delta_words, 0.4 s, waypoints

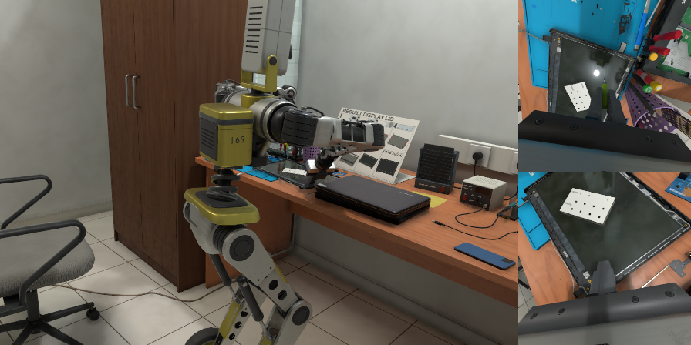R 241 548 1727, -20 77 61, 95 1 30, 0. L 148 425 1967, 5 100 4, 68 -6 73, 10. Base. Camera 1320, 1 29 96, 100 -4 0

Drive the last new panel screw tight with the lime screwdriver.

R down 2 tipaway 0 L right 10 near 21 tipnear 2 ccw 52 tipright 1 close 10
